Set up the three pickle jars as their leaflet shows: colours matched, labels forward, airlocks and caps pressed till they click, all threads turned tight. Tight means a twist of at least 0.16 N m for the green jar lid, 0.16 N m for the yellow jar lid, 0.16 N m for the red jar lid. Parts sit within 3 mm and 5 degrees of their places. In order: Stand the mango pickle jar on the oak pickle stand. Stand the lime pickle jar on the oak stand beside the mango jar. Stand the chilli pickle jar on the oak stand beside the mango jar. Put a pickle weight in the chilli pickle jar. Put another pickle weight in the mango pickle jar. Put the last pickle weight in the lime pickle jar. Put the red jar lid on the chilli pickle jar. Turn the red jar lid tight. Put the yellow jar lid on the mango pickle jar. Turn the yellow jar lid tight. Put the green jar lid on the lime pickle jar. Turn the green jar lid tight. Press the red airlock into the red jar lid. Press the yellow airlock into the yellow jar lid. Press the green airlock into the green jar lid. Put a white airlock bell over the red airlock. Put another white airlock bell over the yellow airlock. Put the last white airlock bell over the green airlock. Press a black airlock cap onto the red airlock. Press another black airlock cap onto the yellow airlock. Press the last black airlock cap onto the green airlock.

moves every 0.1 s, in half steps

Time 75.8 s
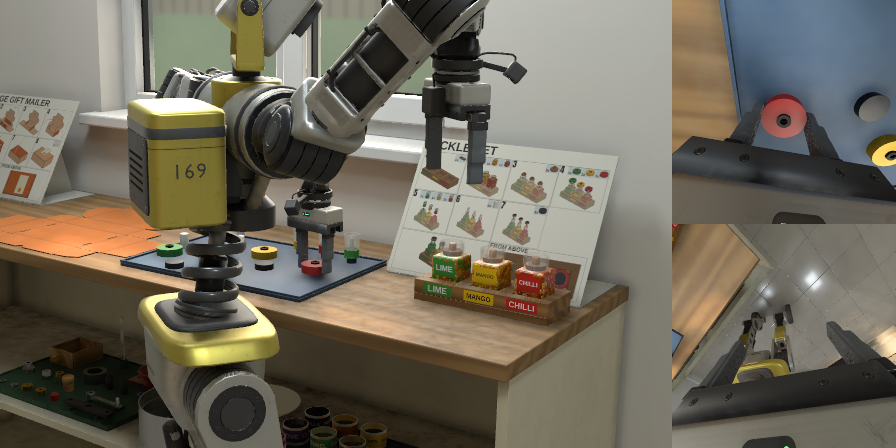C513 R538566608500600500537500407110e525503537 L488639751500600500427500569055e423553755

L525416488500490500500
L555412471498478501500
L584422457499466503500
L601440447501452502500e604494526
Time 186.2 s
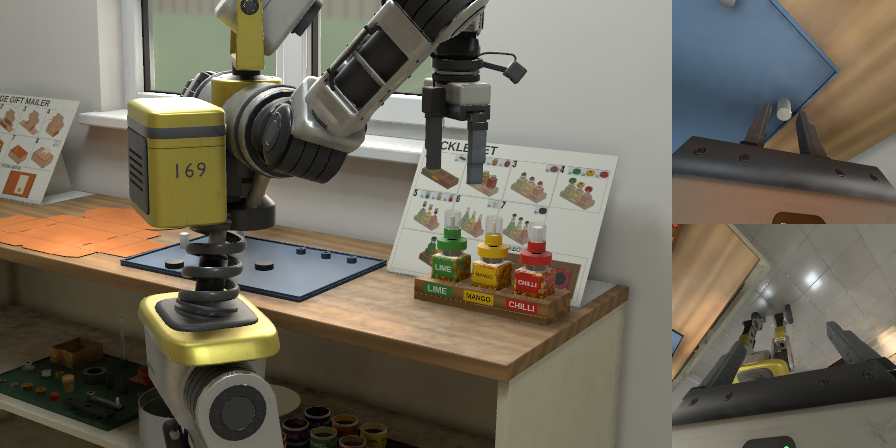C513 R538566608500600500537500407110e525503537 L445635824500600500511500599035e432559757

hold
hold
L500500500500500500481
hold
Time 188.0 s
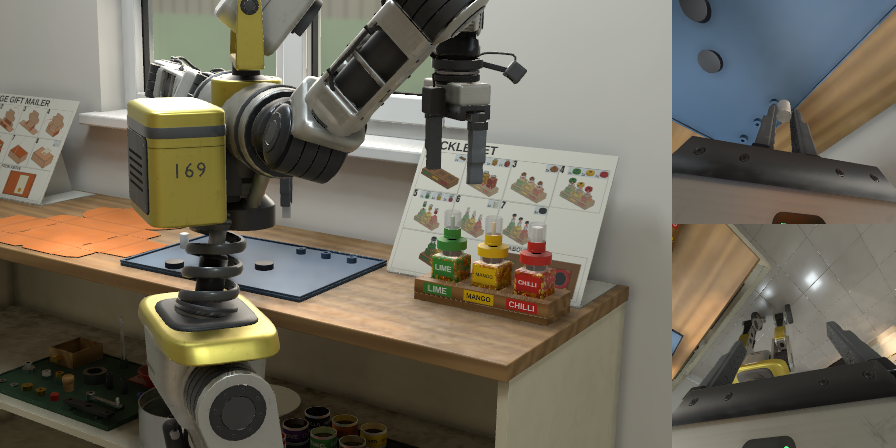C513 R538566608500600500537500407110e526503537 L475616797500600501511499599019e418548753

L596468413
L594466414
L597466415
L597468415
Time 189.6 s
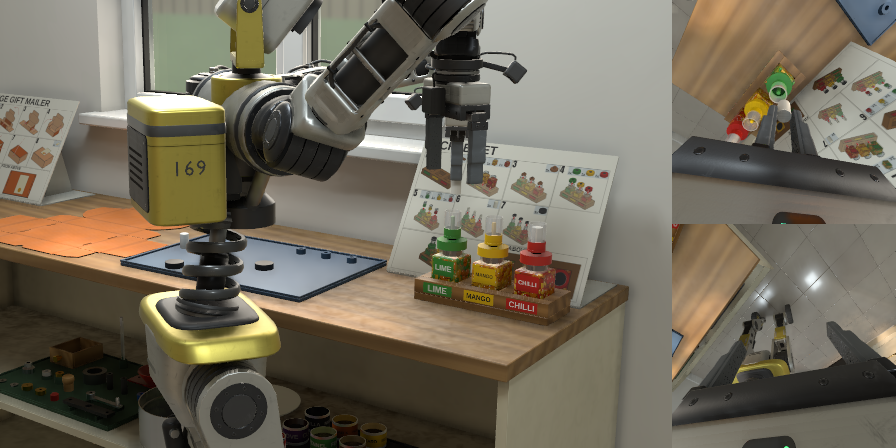C513 R538566608500600500537500407110e526502537 L557587721500600500511500599019e488550746

L587490423
L575504434
L547520457
L521526481
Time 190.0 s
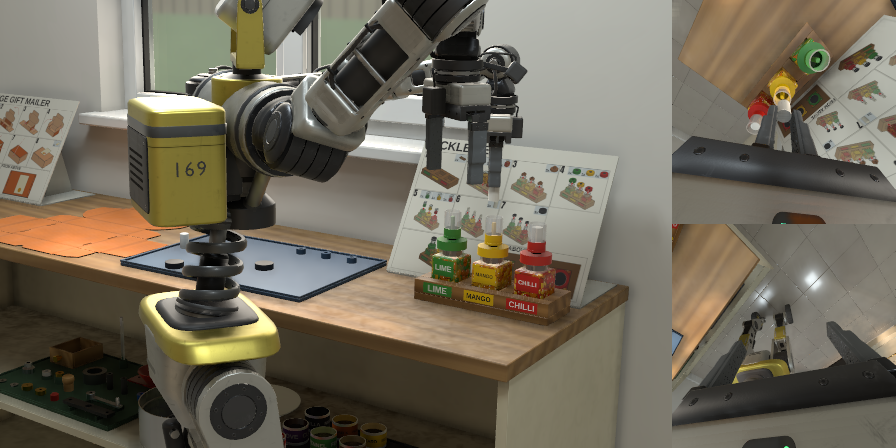C513 R539566608500600500537500407110e525502537 L570589709500600501511499599019e503548733

L507518496
L502506499
hold
hold
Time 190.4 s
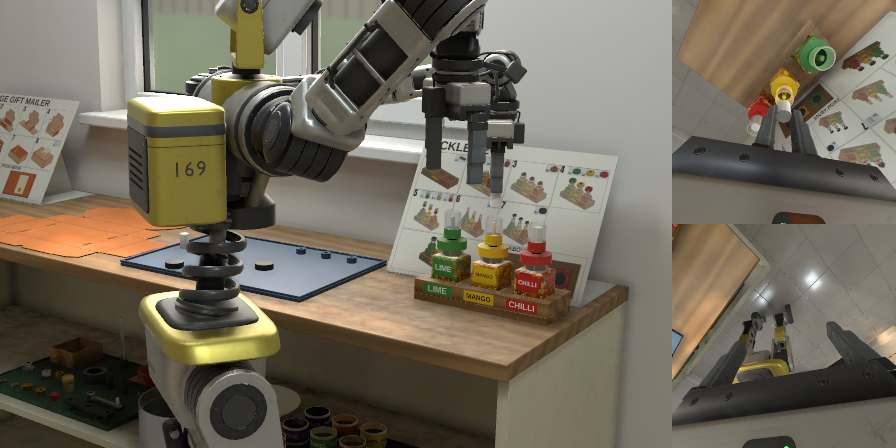C513 R538566608500600500537500407110e525502537 L570591709500600500511500599019e504549732

L499516503
L499532503
L498544501
L500548500
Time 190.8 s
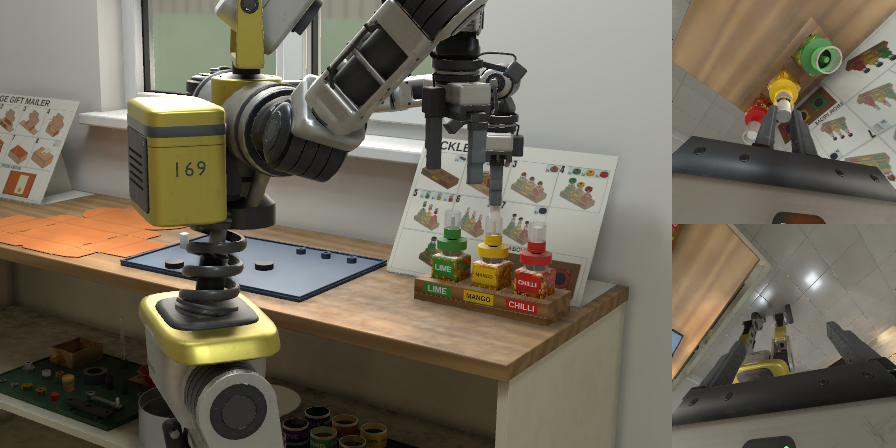C513 R538566608500600500537500407110e525502537 L570598709500600500511500599019e503552733

L500538500
L500522500
L500510500
hold
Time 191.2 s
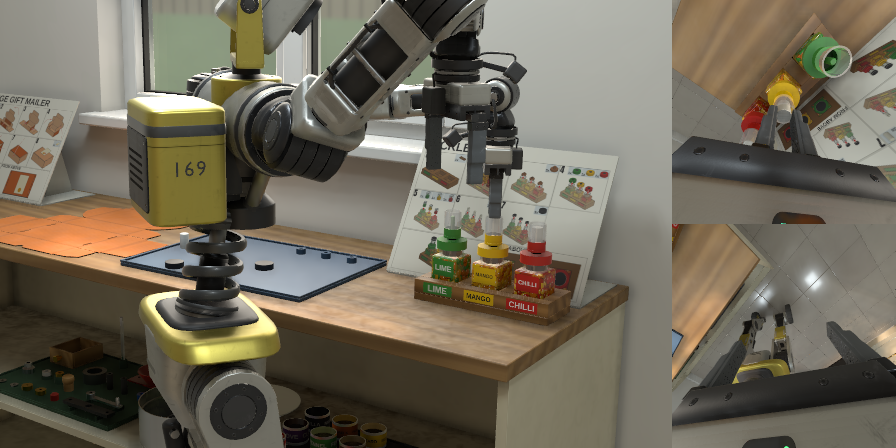C513 R538566608500600500537500407110e525502537 L570602709500600500511500599019e503555733

hold
hold
L500500500500500500511
hold
hold
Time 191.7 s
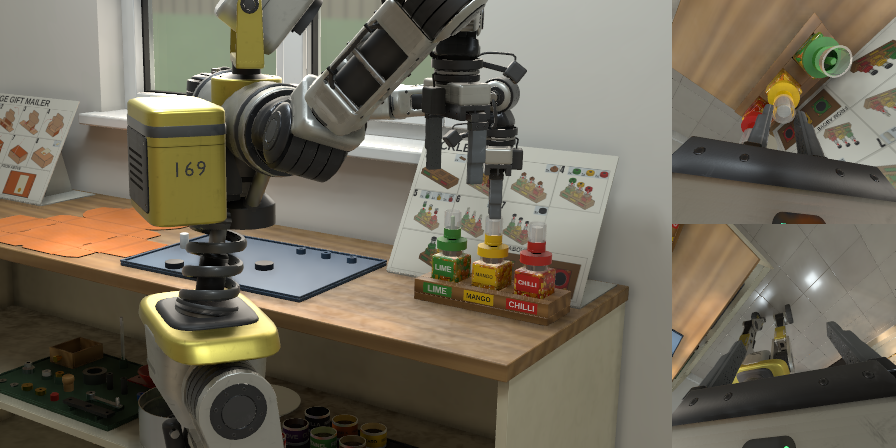C513 R538566608500600500537500407110e525502537 L570602709500600500511500599030e503555733

hold
L500494500
L500488500
L491478505
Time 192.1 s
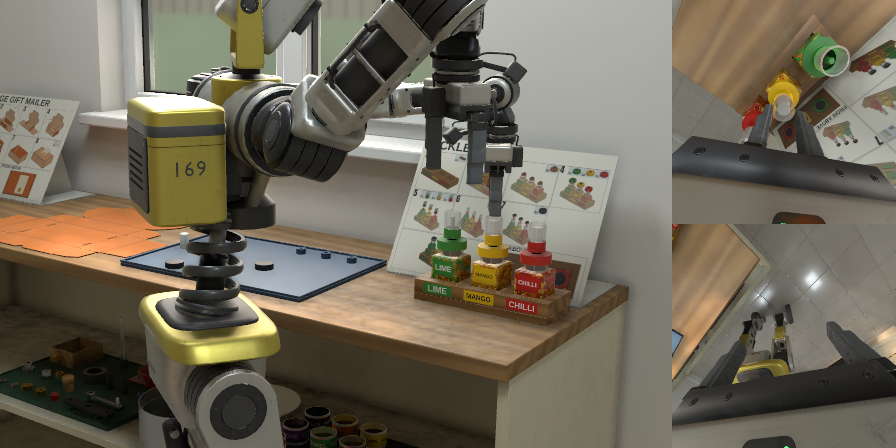C513 R538566608500600500537500407110e525502537 L570601709500600500511500599030e503554733

L472468516
L447470532500500500505
L419484551
L399500562498498501500
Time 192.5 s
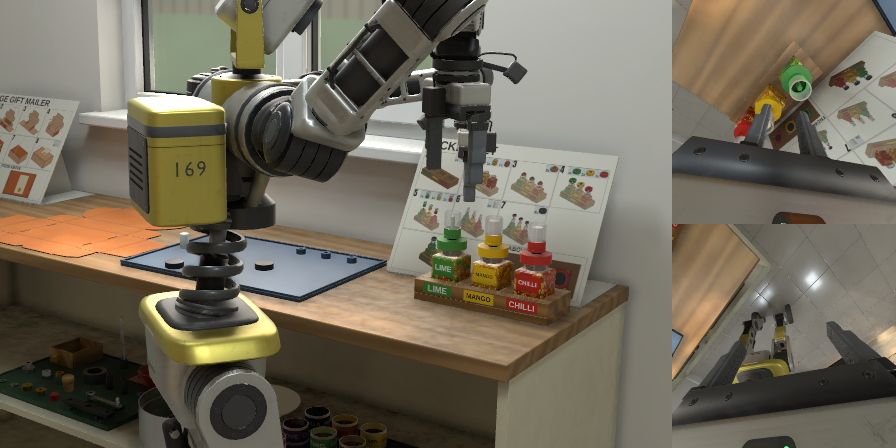C513 R538566608500600500537500407110e525502537 L556596718501600501511499599035e493553742

L392510564
L392516564
L392518564501498502500
L390520565501496502500
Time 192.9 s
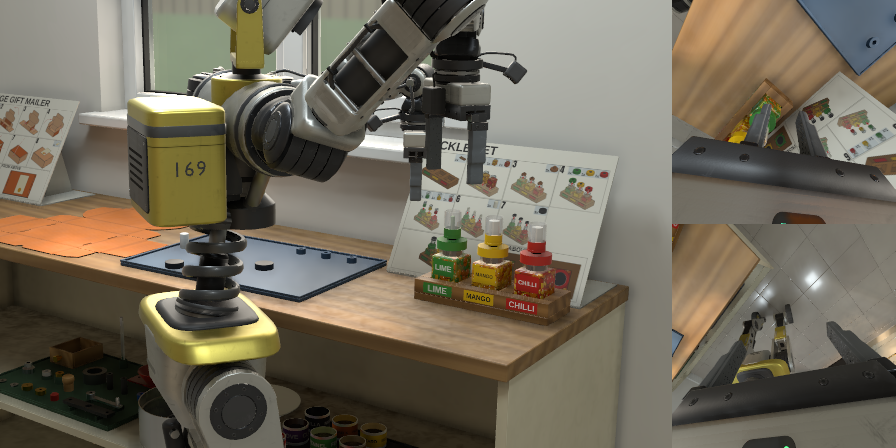C513 R538566608500600500537500407110e525502537 L533599732501600500509499600035e469555755

L391520567
L392520566498498501500
L392518564498496501500
L392518564
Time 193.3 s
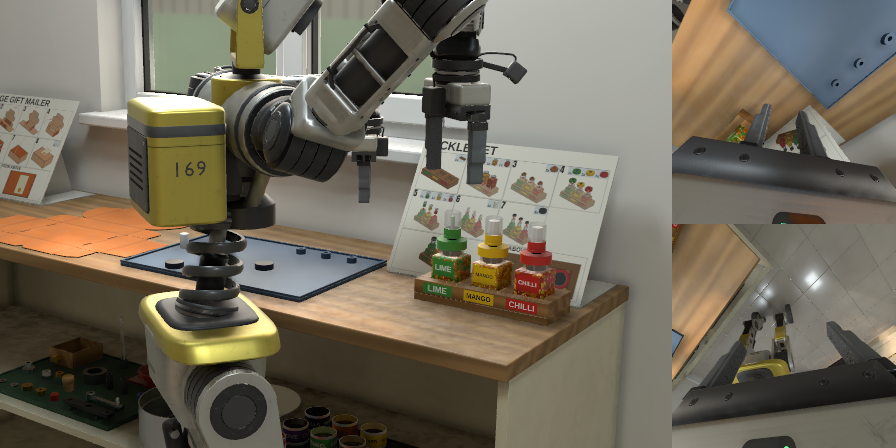C513 R538566608500600500537500407110e525502537 L509603747501600500507500600035e441553758

L392518566501496502500
L392518566501496502500
L392518566500496500500e401474464
L392518564e409478457
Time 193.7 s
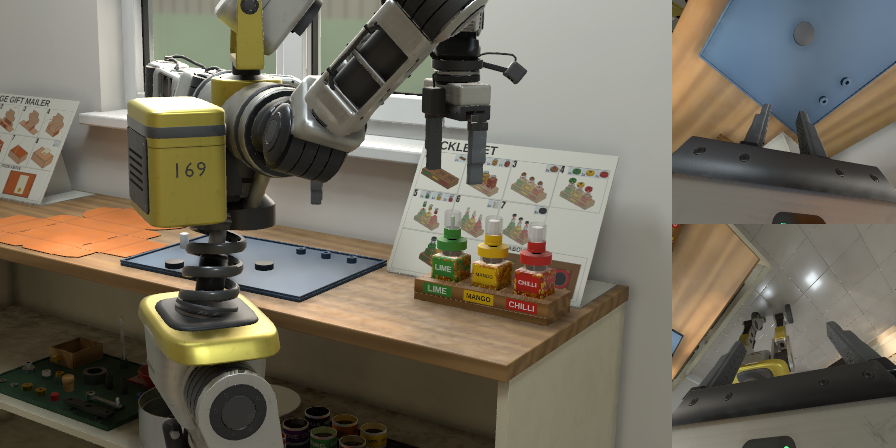C513 R538566608500600500537500407110e525502537 L486607761500600500504500600035e417548752

L394518565500496500500
L394518565
L392518566501496502500
L392518566e453488462
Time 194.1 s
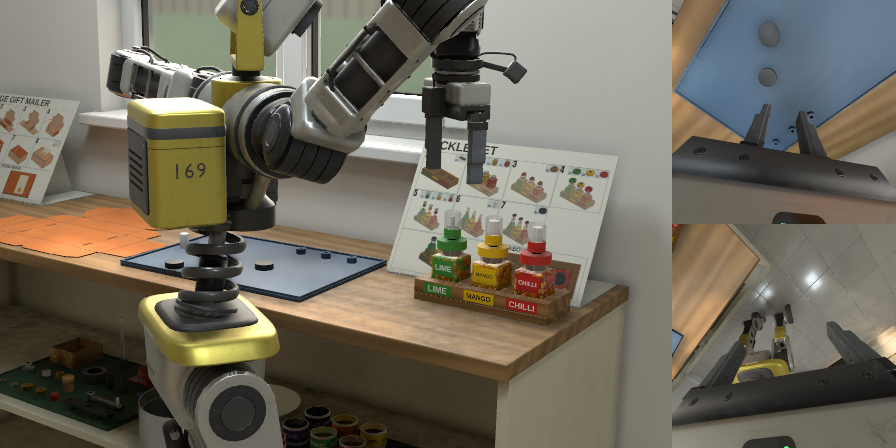C513 R538566608500600500537500407110e525503537 L463611776500600500501500600035e402543743

L392518566500498500500
L392518566500498500500
L392520564501496502500
L393520563
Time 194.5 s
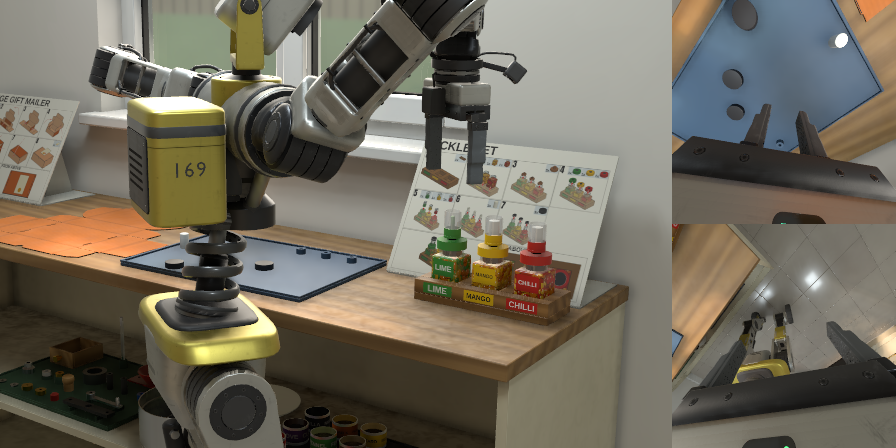C513 R538566608500600500537500407110e525502537 L439615791500600500499500600035e395541737

L392522566e496510498
L399526562500500500500e504518507
L412532552e510520513
L435534539
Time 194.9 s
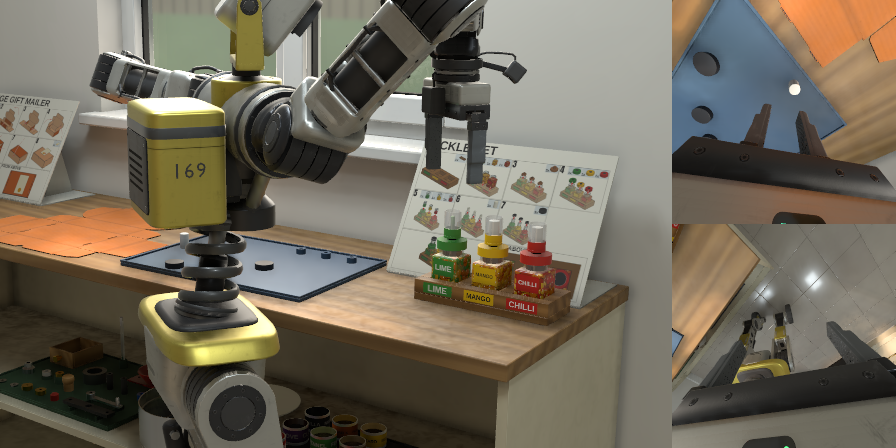C513 R538566608500600500537500407110e525503537 L418622803500600500498500600035e396544738

L463532524
L485522511
L498510504
hold
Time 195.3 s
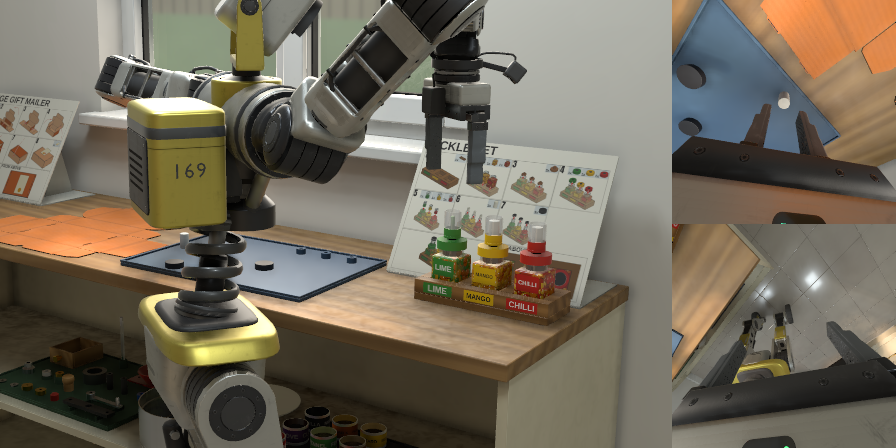C513 R538566608500600500537500407110e525503537 L415626806500600500499500600035e398546740

hold
hold
L500508500
L499520498
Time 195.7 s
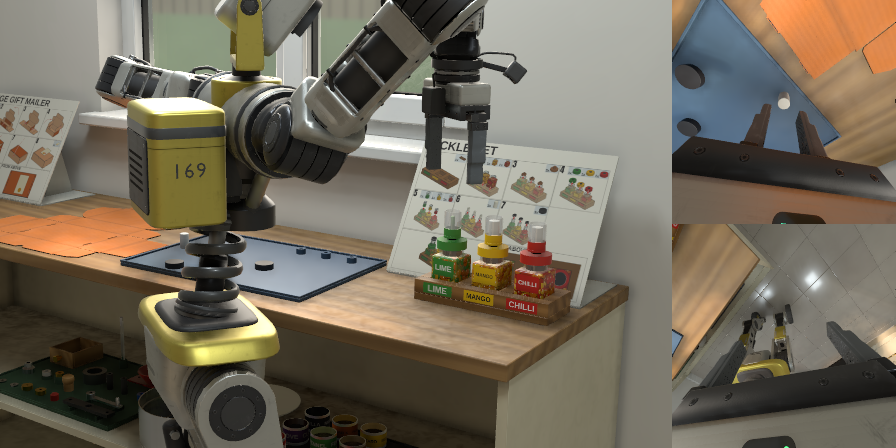C513 R538566608500600500537500407110e525503537 L415627806500600500499500600035e398546740

L502534499
L500542500
L500538500
L500526500
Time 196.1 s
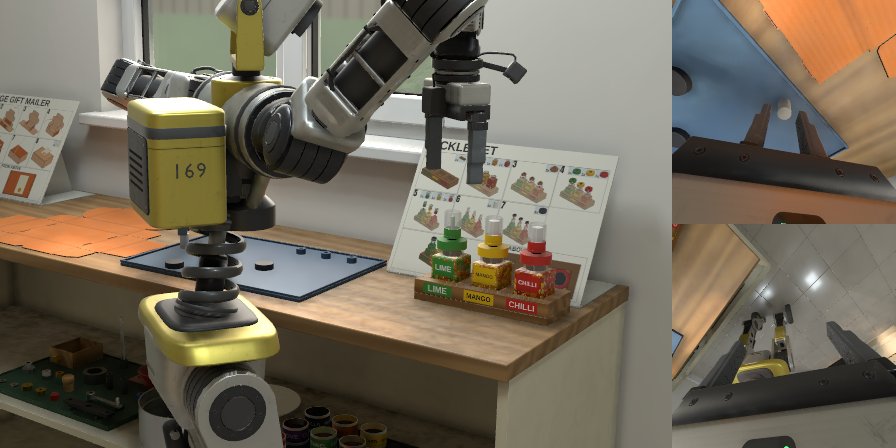C513 R538566608500600500537500407110e525503537 L415635805500600500499500600035e400548742

hold
hold
L500500500
L500500500500498500481
